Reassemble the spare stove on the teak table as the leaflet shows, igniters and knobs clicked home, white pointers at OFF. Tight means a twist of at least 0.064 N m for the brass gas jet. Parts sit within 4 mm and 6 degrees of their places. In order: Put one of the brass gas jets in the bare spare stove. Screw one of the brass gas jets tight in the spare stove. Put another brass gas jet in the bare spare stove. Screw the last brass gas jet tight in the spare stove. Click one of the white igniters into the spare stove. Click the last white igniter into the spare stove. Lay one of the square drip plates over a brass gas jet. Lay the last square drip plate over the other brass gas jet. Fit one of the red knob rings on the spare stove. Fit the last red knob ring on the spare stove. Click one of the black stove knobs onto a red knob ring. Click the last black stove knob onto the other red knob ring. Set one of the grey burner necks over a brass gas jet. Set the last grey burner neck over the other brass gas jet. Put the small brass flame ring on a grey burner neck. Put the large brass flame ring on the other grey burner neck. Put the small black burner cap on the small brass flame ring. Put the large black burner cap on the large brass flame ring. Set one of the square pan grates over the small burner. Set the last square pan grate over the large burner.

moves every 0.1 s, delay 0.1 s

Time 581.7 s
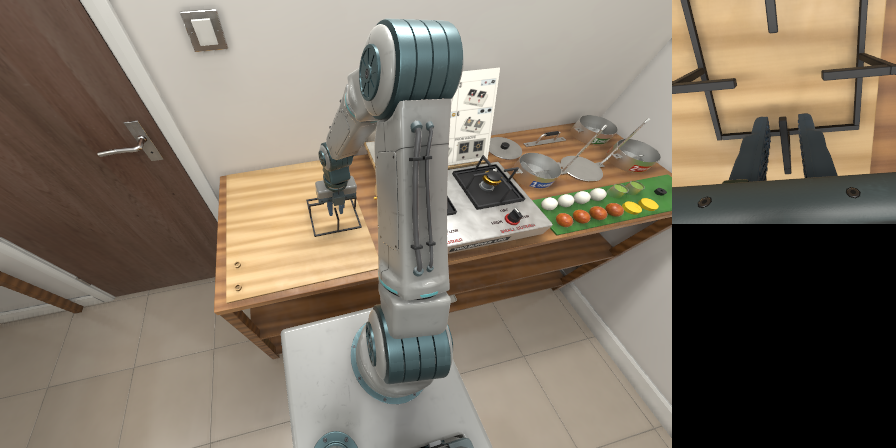C554 R503664381500600500598500522022e524535332 E486554

hold
R500500500500500500500
hold
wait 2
R503483500
R508466501
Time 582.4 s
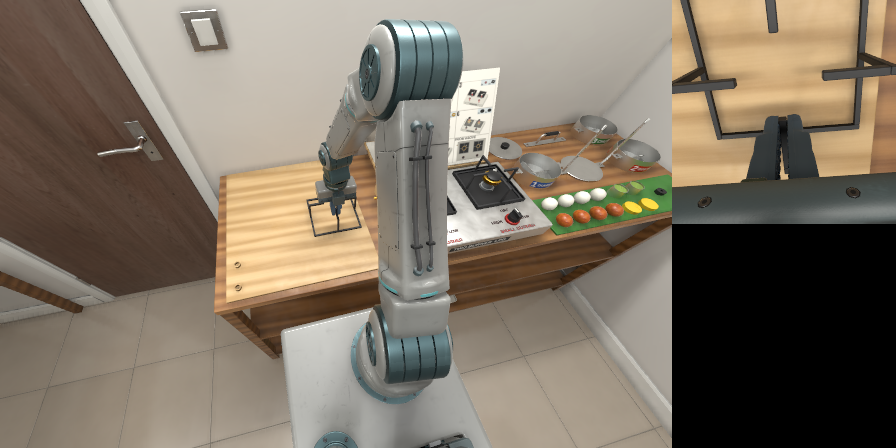C554 R503664381500600499598500522005e524536332 E486554

R520457502
R533459502
R541462502
R544464502
R545467502
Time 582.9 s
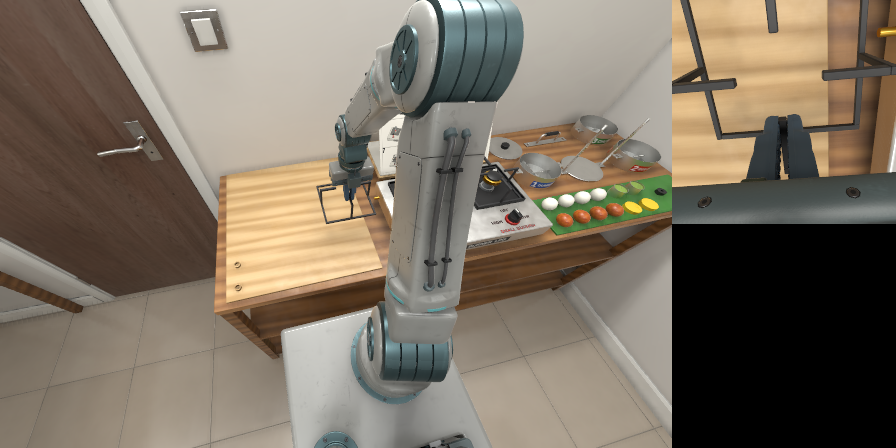C554 R515645381500600499597501522005e531527319 E486554

R547469503500501499500
R549473503
R551477503
R553483502
R555487502
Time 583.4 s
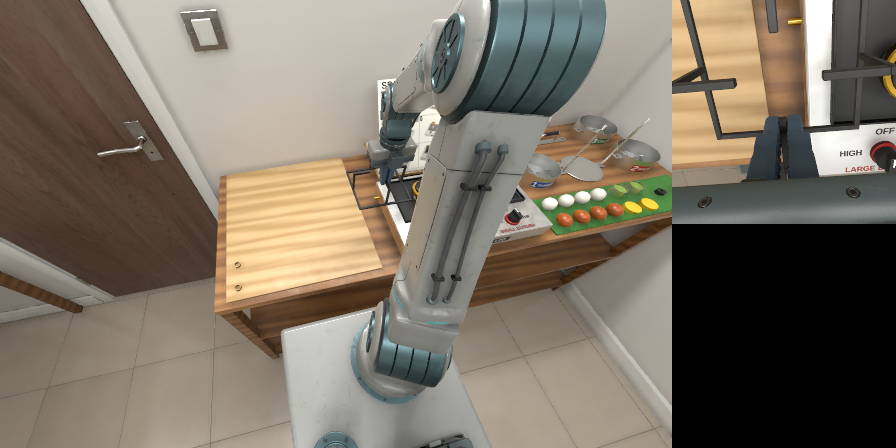C554 R540630383500600499598500522005e538523310 E486554

R555492503
R555496503500501500500e521505504
R550503503
R543508502
R525515501
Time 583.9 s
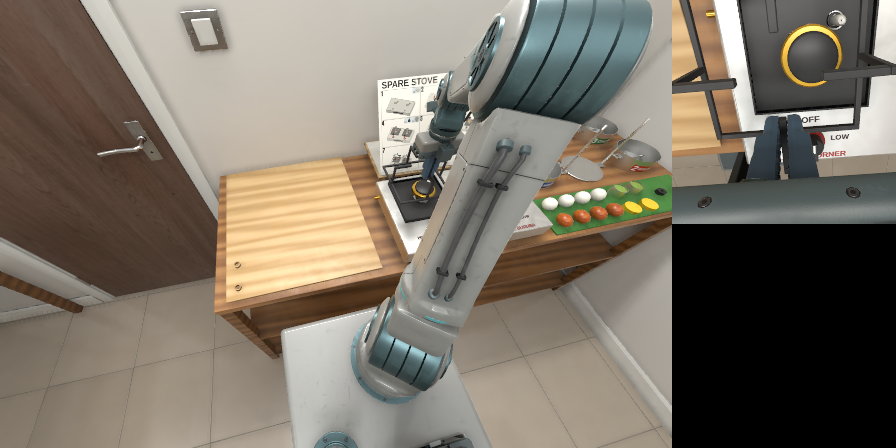C554 R568627384500600498598501521005e548525311 E486554

R510517500
R501512500
hold
hold
R499499499501500500500
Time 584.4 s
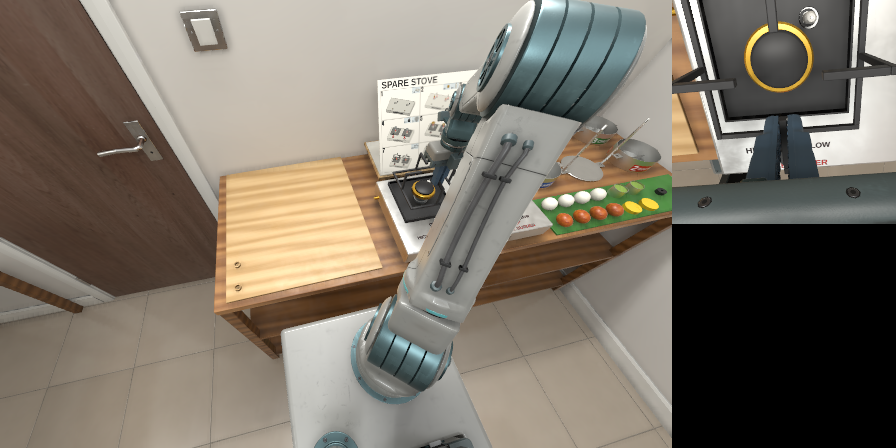C554 R574634384500600499598500521005e551527315 E486554

hold
hold
R500508501
R500518501
R500523500500500501500
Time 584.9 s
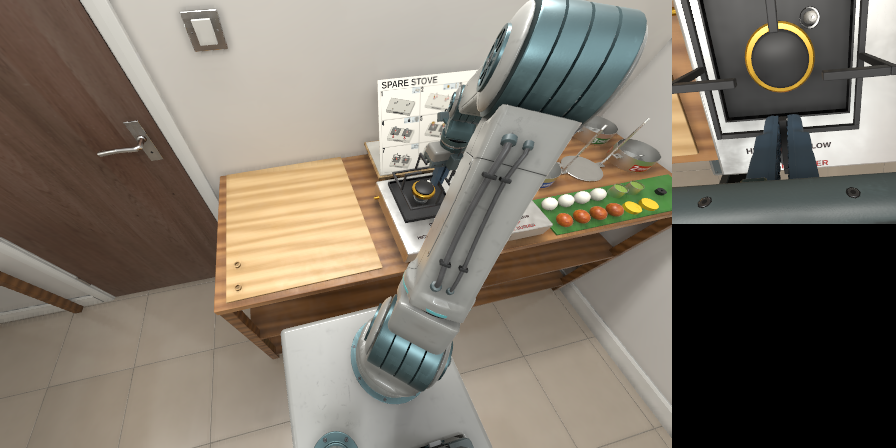C554 R574635384500600499598500521005e552528315 E486554

R500520500
R500516499
R500512500
R499509500
R499507500
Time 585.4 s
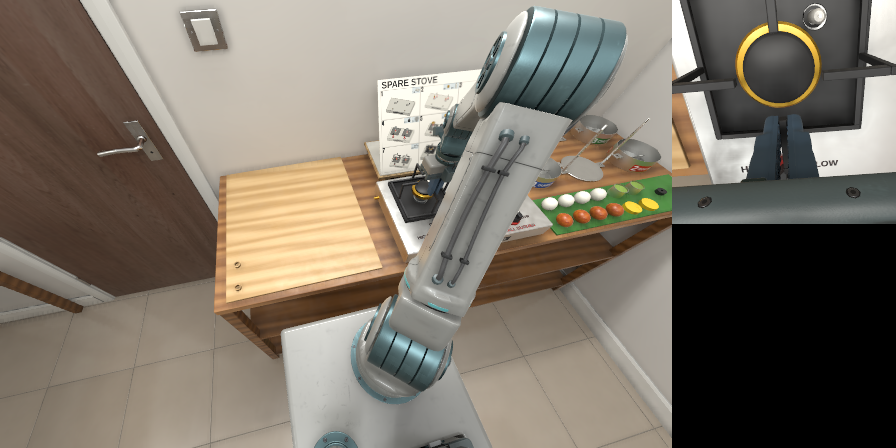C554 R574645384499600499598501521005e554531320 E486554

R500504500
hold
hold
hold
R499500499500500500517
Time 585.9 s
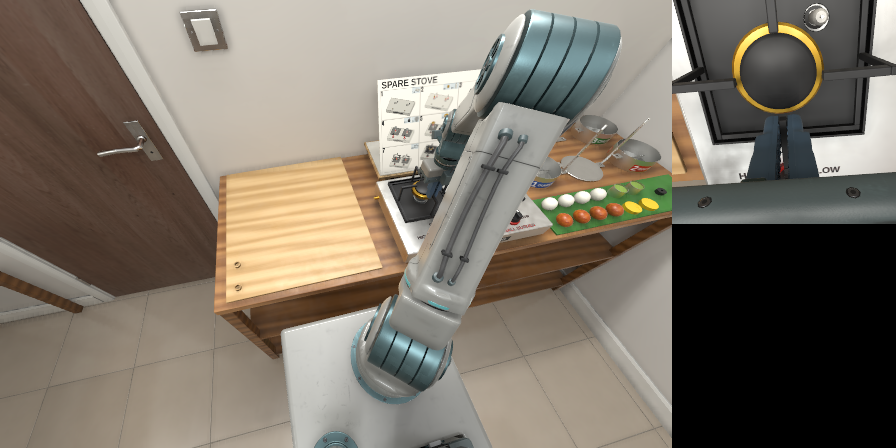C554 R574648384499600499598501521005e554532321 E486554

hold
hold
R500500500
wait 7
R501485500500500500540
R503469499500500500540
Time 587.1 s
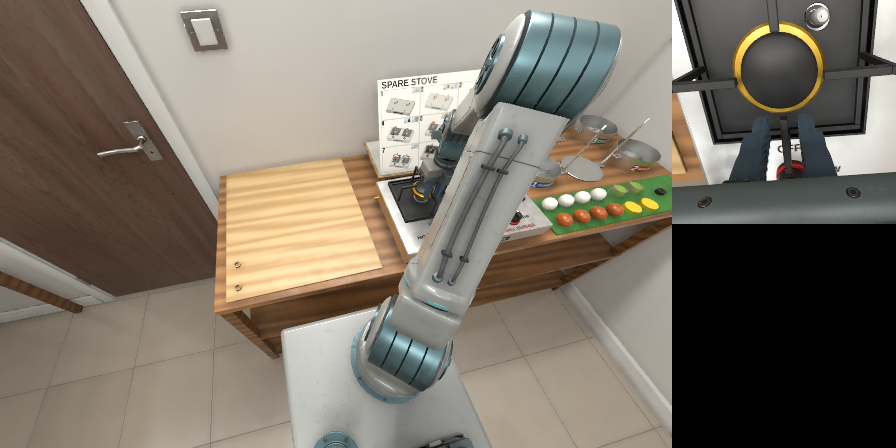C554 R574648384499600499598501521022e554532321 E486554

R510460495500500500540
R518460491500500500540
R527463486500500500540
R533466482500500500517
R536468480
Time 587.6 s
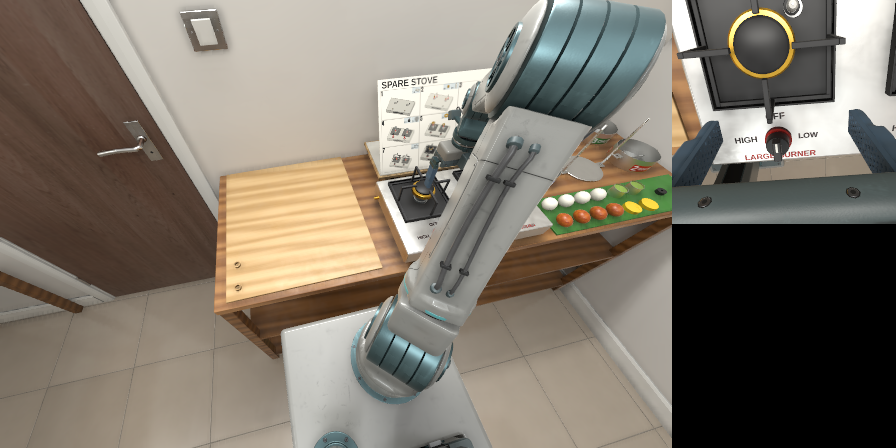C554 R581629381499600499598501521102e552526311 E486554

R537469481
R536469481
R535469481500500499500
R533471482
R529475484
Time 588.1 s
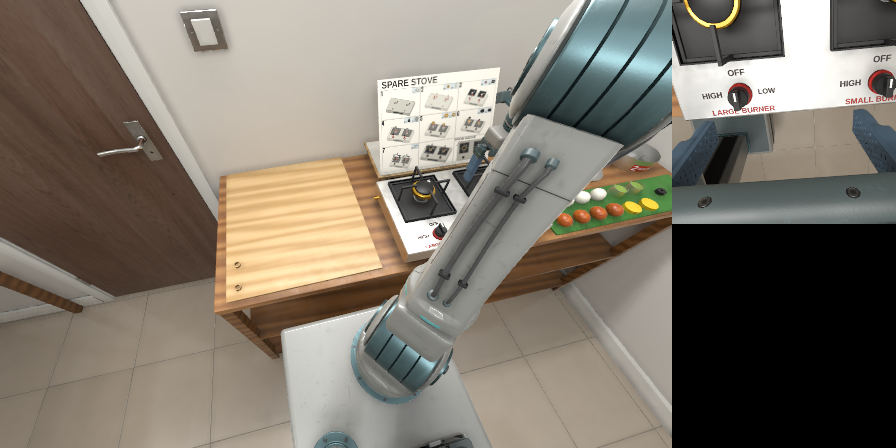C554 R600613371500600500598500521109e553523303 E486554

R522481488
R515487492
R508493496
hold
hold
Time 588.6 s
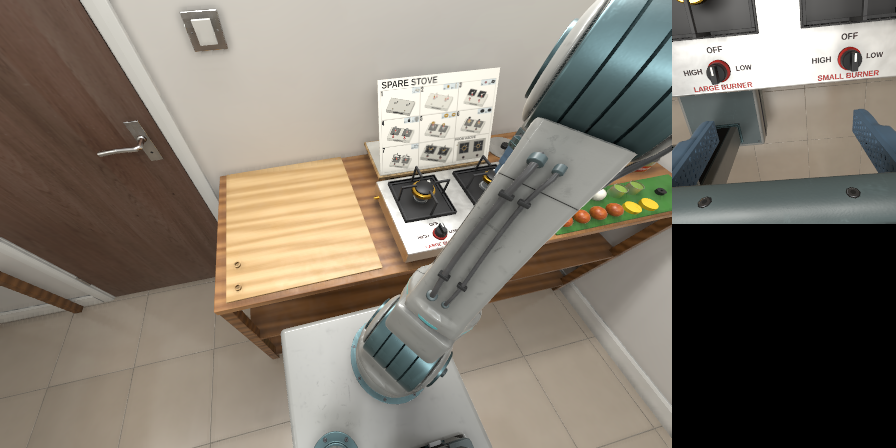C554 R610604365500600500598500521109e555523300 E486554

hold
hold
hold
hold
hold
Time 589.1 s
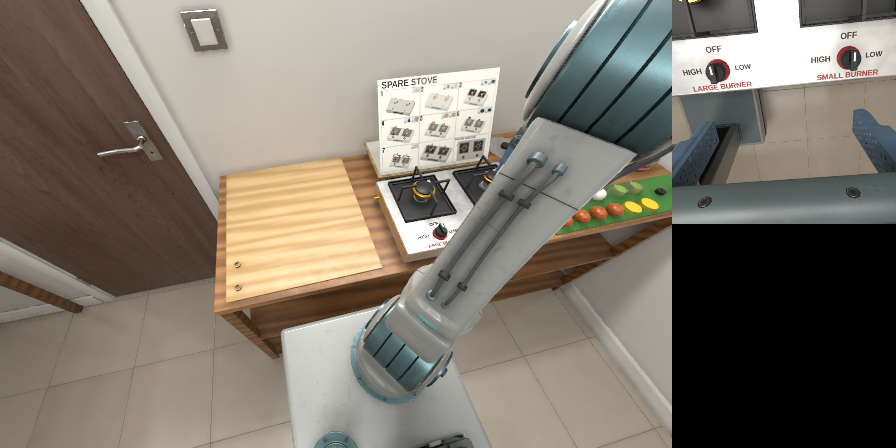C554 R610604365500600500598500521109e555523300 E486554

hold
hold
hold
hold
hold
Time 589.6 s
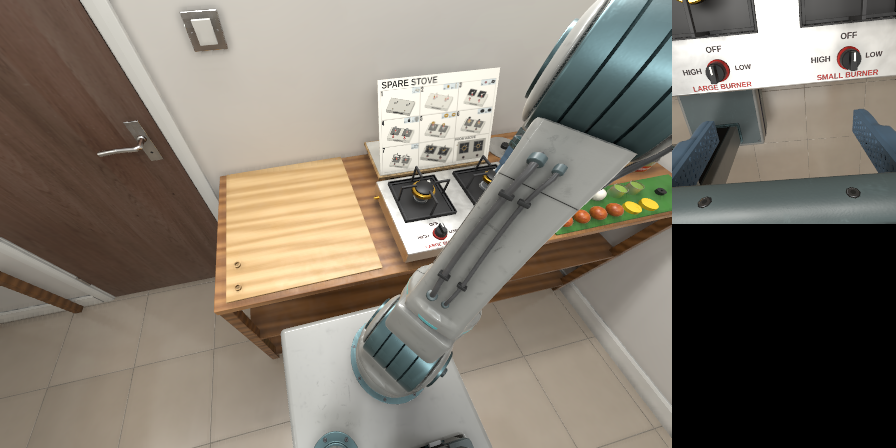C554 R610604365500600500598500521109e555523301 E486554

done
